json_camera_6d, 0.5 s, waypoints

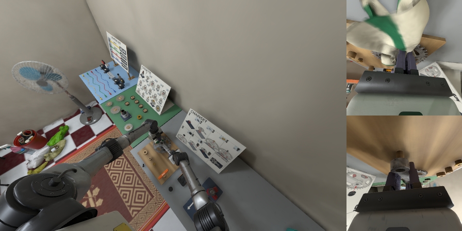R -6 299 888, -32 19 93, -74 57 -36, 22. L -117 190 961, 26 73 63, 73 -57 36, 2. Base. Head 35 57. Camera 949, 0 -54 -84
{"right": {"position": [-0.006, 0.299, 0.888], "rotation": [0.596, 0.801, 0.043, -0.737, 0.569, -0.365], "gripper": 0.022}, "left": {"position": [-0.117, 0.190, 0.961], "rotation": [-0.629, -0.370, 0.684, 0.734, -0.573, 0.365], "gripper": 0.002}, "base": [0.000, 0.000, 0.000], "head": [0.619, 0.999]}

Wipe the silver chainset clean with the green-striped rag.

{"right": {"position": [-0.005, 0.299, 0.888], "rotation": [0.602, 0.797, 0.052, -0.732, 0.576, -0.364], "gripper": 0.000}, "left": {"position": [-0.038, 0.202, 0.957], "rotation": [-0.635, -0.366, 0.680, 0.727, -0.580, 0.368], "gripper": 0.001}, "base": [0.000, 0.000, 0.000], "head": [0.621, 1.000]}
